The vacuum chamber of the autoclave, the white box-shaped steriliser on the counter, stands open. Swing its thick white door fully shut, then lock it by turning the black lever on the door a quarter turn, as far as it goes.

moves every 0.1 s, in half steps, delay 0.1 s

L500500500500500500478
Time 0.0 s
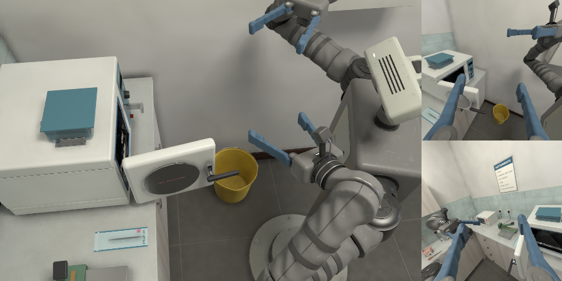C556 R544646423436507423424512564124e565705525 L545671377455529584589508545124e536717286

L486516499494500497500
L465540500489500494460
L442566499482498489460
L432586499478498485460
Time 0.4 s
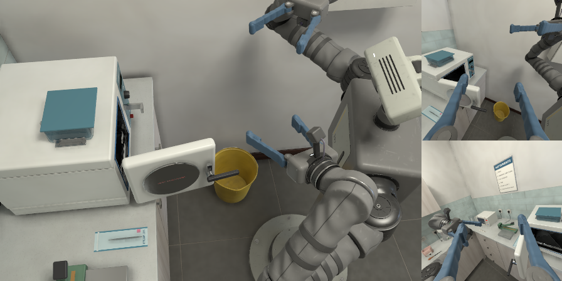C556 R544646423436507423424512564124e565705525 L540677377456535583589508544086e537721285

L426596499475498485465e522550480
L428602501475498485460e522548483
L426604502475498485470e521542484
L426604502475496485467e519532485
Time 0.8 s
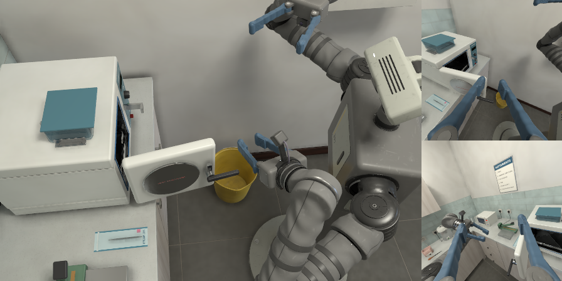C556 R544646423436507423424512564124e565705525 L528693378459550577590506544027e541729282

L428606504475496485500e515524489
L428606504475496485500e510518493
L430606504474498483500e503512500
L430604506472498484500
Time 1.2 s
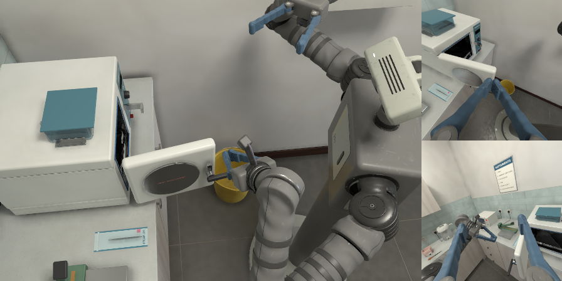C556 R544646423436507423424512564124e565704525 L515711378464564568590504544000e543733280

L430604509471498483500
L430604512470496482500
L434598517466496480500
L441590521464496478500
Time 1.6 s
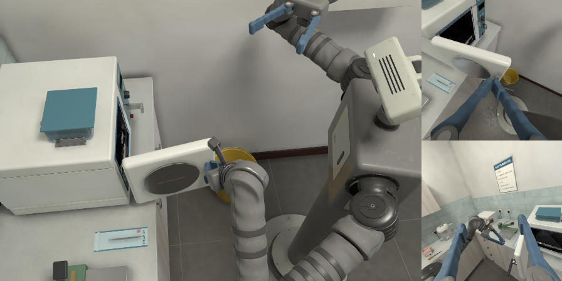C556 R544646423436507423424512564124e565704525 L504729380471578555589501545000e540732284

L455570525466496480500
L468550524470496482500
L482528519478498488500
hold
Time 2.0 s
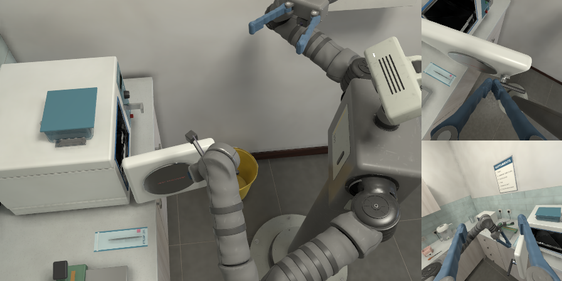C556 R544646423436507423424512564124e565704525 L497739384480590539589500546000e533726293

hold
hold
hold
R481524512508500500493 L493500519
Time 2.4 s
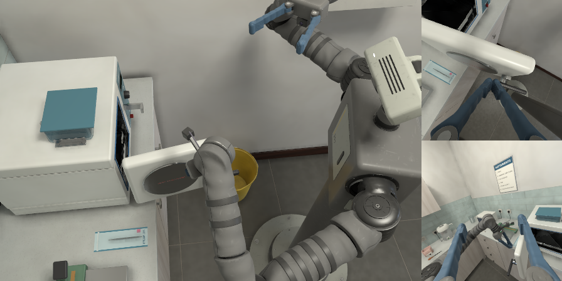C556 R544646423436507423424512564124e565705525 L497739385481591538589500546000e532725294

R459548523518498502484 L488500538
R436574536527498506500 L486500556500494500500e473500551
R426586543531496507475 L486500562500486500500e472500558
R421594544532496506500 L487498566501476501500e470498565
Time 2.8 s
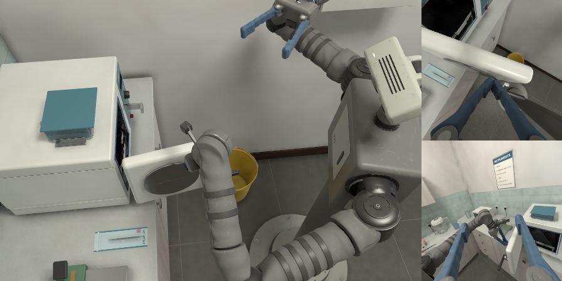C556 R535656428437515424423502564099e569712529 L495739392480591537587500549000e528725301

R418598547534498504491 L482498570503470503500e471496569
R417598548534498504500 L478498577503466503500e471486572
R418598547532498506492 L472500579503464503500e472472571
R418598547532498506500 L465500583503464503500e475456571
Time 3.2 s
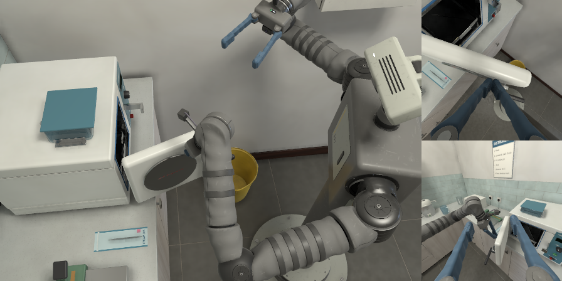C556 R521672436438527427422487562082e574721533 L491739405472590533577500564000e523723312

R420598548532498506491 L458500584503464503500e478446571
R420596548532498506500 L449500584503466503500e482442576
R418596547534498504491 L442498582503466503500e485448581
R417596548534498504500 L435498578503468503500e489452583
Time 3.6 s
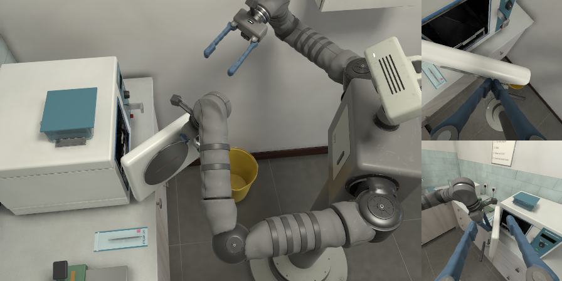C556 R507689444438538432422473556064e579726535 L483739419465590528562500579000e520714325

R417598548534498504491 L428498573501470504500e493458585
R417598548532498506500 L422500568503472506500e496458582
R418596547534498507497 L416500562503474506500e500464584
R418596547534498507500 L412500555503476506500
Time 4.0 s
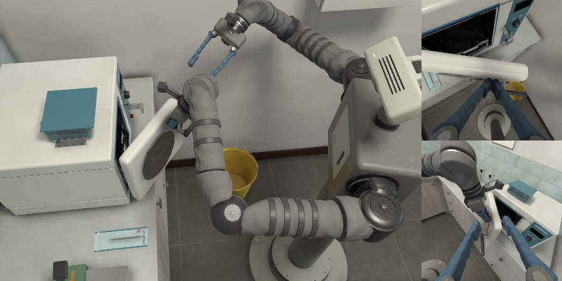C556 R493705452438549439422461548052e580728536 L471739431459589522548500588000e519706340

R418596547536498507500 L408500548503478506500e507478585
R418598547538498506500 L405498541503480506500e511478584
R418598547539498508500 L403498533501482504500
R418596547539498508500 L411498527503486503500
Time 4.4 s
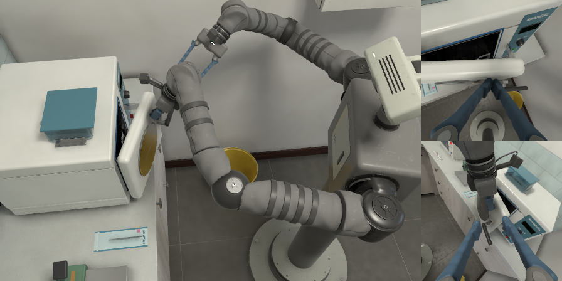C556 R481720459437557448423450539052e578728535 L457739438455588518537500593000e520703351

R418594547542498508500 L423498519503488503500
R421592544543498509500 L441500510501492504500
R423588540546498509500 L456500505501494504500
R429580538546498509500 L472500501
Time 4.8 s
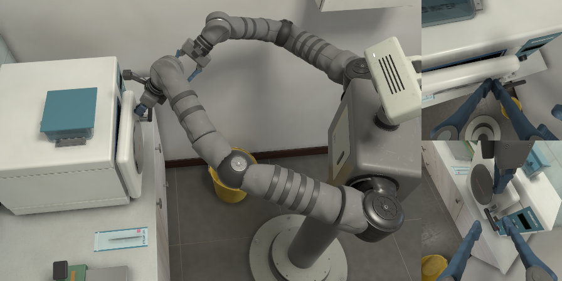C556 R467736467435565461425439523052e574729532 L445739441454587515531500595000e523701364

R436570534546498509500 L480500499
R446558527546498509500 L489500499
R454548520545498508500
R465536512539498508500
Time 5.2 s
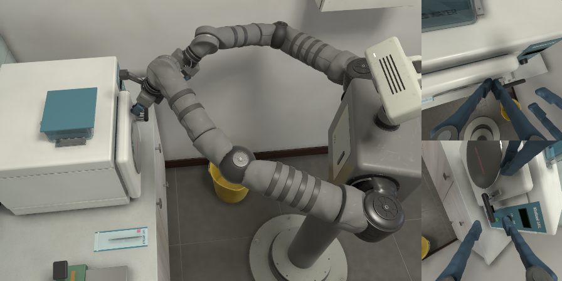C556 R456749473432571481428431502052e568728527 L443739441453587515530500595000e524701368

R476524509532498506500
R486512505521498505500
hold
R497502500
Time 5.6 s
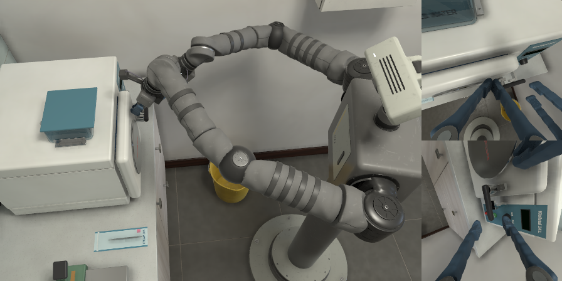C556 R453752474430570490430429491052e566726525 L443739441453587515530500595000e524701368

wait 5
R497502500
hold
hold
hold
R476526497 L493500498
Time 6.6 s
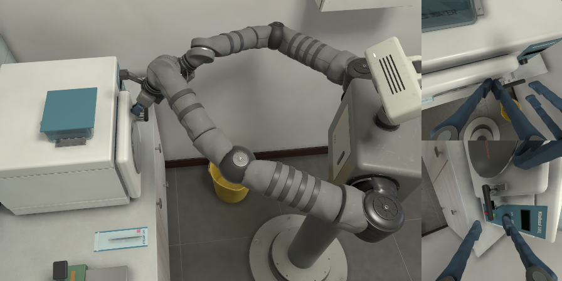C556 R453752474430570490430429490052e566727525 L443739441453587515530500595000e524701368

R453550496 L496500498
R444562494
R451556496500502500500
R463540498
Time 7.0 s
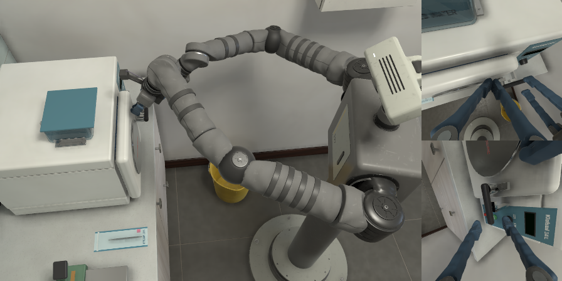C556 R447758473430571490430429490052e563729521 L443739441453587515530500595000e524701367

R475526499
R486514499
R494508500
hold
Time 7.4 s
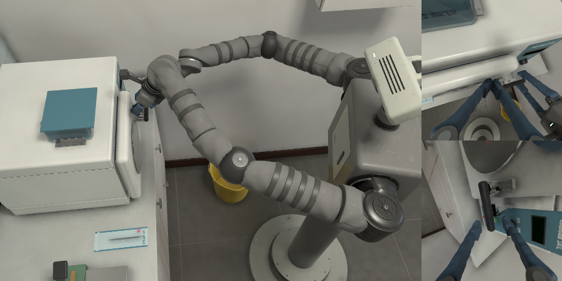C556 R442763473430571491430429491052e560732518 L443739441453587515530500595000e524701367

R500502500500500500460
R500500500500500500460
R500500500500500500460
hold
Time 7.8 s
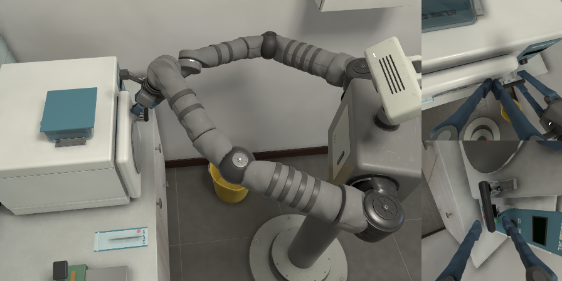C556 R442764472430571491430429491052e560732518 L443739441453587515530500595000e524701367

hold
R499500501500500500467
R497498500
hold
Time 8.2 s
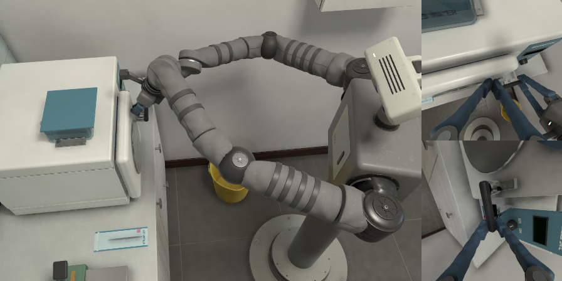C556 R442764473430571491430429491017e560732518 L443739441453587515530500595000e524701367

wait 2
R499508499489500499500
R500516497478500496500
R500528494463500495500
R500532492458500495500e518550502
R501534489454500493500
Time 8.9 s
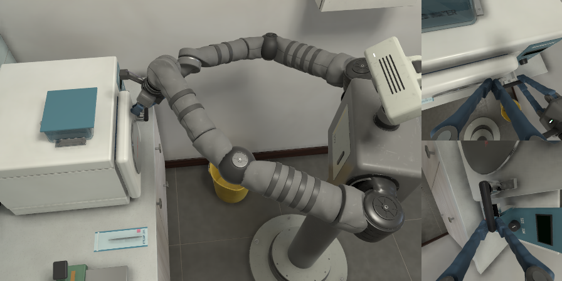C556 R442767472431570480429430501016e562737519 L443739441453587515530500595000e524701367

R502534487454500493500
R502534485452502492500
R502534482452502492500
R502532479452502492500
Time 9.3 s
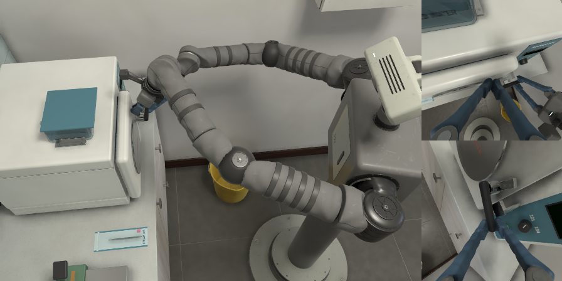C556 R442772470434564461426435520016e565746518 L443739441453587515530500595000e524701367

R504530478454502493500
R504528475454500493500
R503526473452500492500
R504524472452500492500
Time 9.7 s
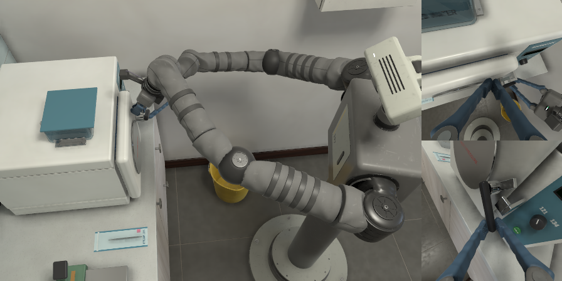C556 R443777466436552444424447537016e567754514 L443739441453587515530500595000e524701367

R504522469452500492500
R504520469454500491500
R504518466454500491500
R504516466454500491500
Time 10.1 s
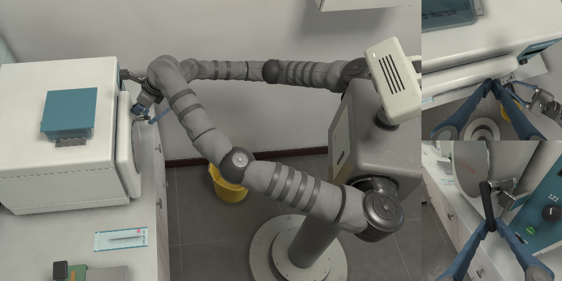C556 R444780461438536431422462550017e568762509 L443739441453587515530500595000e524701367

R506512465452502492500
R506510465452502492500
R505508463452500492500
R505504463452500492500
